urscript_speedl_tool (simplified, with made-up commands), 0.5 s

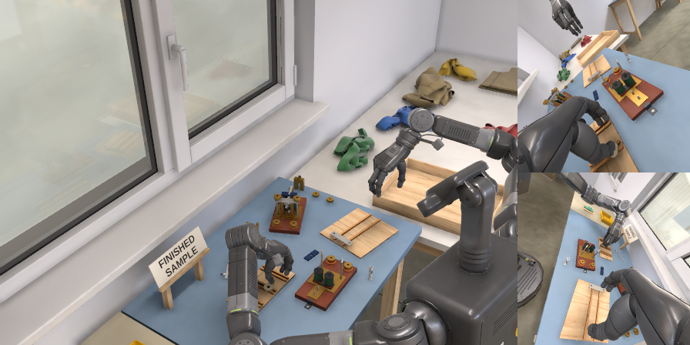R 354 976 1401, 0 100 0, -90 0 -45, 69, tips 15 5 125, 24 88 125, 6 89 125, -10 40 66, -22 39 59. L 14 1103 1173, 2 100 2, -69 3 -72, 36, tips 15 -21 124, 24 -72 125, 6 -72 125, -10 -40 66, -21 -39 60. Base. Camera 1167, -2 54 84, 100 4 0

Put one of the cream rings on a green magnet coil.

right: speedl(in_tool([0.000, 0.000, 0.000, 0.00, 0.00, 0.00]), a=5)
right: rq_move(71)
right: set_thumb([0.000, 0.000, 0.000])
right: set_index([0.000, 0.000, 0.000])
right: set_middle([0.000, 0.000, 0.000])
right: set_ring([0.000, 0.000, 0.000])
right: set_little([0.000, 0.000, 0.000])
left: speedl(in_tool([-0.035, 0.033, 0.024, -0.01, 0.00, -0.21]), a=5)
left: rq_move(158)
left: set_thumb([0.000, 0.000, 0.000])
left: set_index([0.000, 0.000, 0.000])
left: set_middle([0.000, 0.000, 0.000])
left: set_ring([0.000, 0.000, 0.000])
left: set_little([0.000, 0.000, 0.000])
set_base([0.000, 0.000, 0.000])
